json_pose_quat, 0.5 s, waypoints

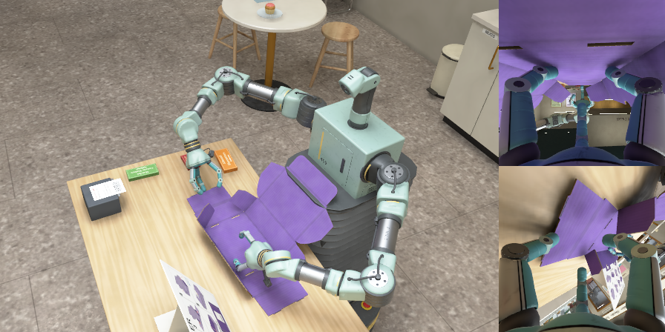R 465 -249 856, -1 69 -73, 0 73 69, 73, tips 0 -47 146, 37 22 146, -37 22 145. L 481 55 835, -3 -79 -61, 88 27 -39, 80, tips 0 48 147, 42 -24 147, -42 -24 146. Base. Camera 1046 907 2127, -41 -62 -67, -85 52 4
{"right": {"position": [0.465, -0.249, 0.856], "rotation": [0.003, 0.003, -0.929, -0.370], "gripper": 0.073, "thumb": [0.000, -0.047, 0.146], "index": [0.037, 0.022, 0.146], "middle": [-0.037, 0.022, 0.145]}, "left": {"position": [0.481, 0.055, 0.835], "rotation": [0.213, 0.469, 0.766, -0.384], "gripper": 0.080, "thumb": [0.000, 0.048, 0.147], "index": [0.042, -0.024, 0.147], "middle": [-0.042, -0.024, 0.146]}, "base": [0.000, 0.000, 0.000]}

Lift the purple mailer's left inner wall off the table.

{"right": {"position": [0.466, -0.239, 0.875], "rotation": [0.004, 0.005, -0.927, -0.376], "gripper": 0.056, "thumb": [0.000, -0.034, 0.144], "middle": [-0.037, 0.021, 0.145]}, "left": {"position": [0.479, 0.055, 0.825], "rotation": [0.212, 0.471, 0.765, -0.384], "gripper": 0.094, "thumb": [0.000, 0.053, 0.147], "index": [0.060, -0.022, 0.147]}}
